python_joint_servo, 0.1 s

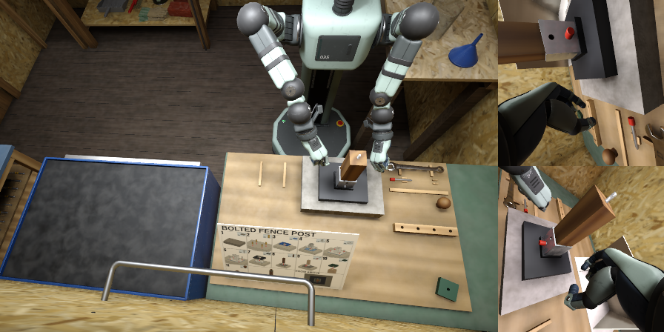R joints 142 16 34 102 15 -15 -38, 543 -59 227, 0 -1 -100, 77 64 0, 20, tips 14 17 90, 14 62 92, 5 36 62, -8 34 56. L joints 142 -8 15 123 27 26 -28, 518 198 135, 27 59 -76, -86 50 8, 13, tips 13 -22 104, 13 -57 105, 6 -36 62, -8 -34 55. Torso joints 707. Base. Camera 957 -166 1136, -37 -12 -92, -10 99 -9
right.servo_j([2.478, 0.282, 0.589, 1.772, 0.261, -0.258, -0.670])
right.gripper.move(0.020)
right.move_thumb(0.014, 0.017, 0.090)
right.move_index(0.014, 0.062, 0.092)
right.move_middle(0.005, 0.036, 0.062)
right.move_ring(-0.008, 0.034, 0.056)
left.servo_j([2.477, -0.141, 0.255, 2.152, 0.463, 0.446, -0.490])
left.gripper.move(0.013)
left.move_thumb(0.013, -0.022, 0.104)
left.move_index(0.013, -0.057, 0.105)
left.move_middle(0.006, -0.036, 0.062)
left.move_ring(-0.008, -0.034, 0.055)
torso.move(0.707)
base.move(0.000, 0.000, 0.000)

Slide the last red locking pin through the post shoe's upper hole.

right.move_thumb(0.014, 0.016, 0.090)
right.move_index(0.014, 0.062, 0.091)
right.move_middle(0.005, 0.037, 0.062)
right.move_ring(-0.008, 0.034, 0.055)
left.servo_j([2.423, -0.149, 0.238, 2.116, 0.539, 0.419, -0.332])
left.gripper.move(0.012)
left.move_index(0.012, -0.057, 0.105)
left.move_middle(0.006, -0.037, 0.063)
left.move_ring(-0.008, -0.034, 0.056)
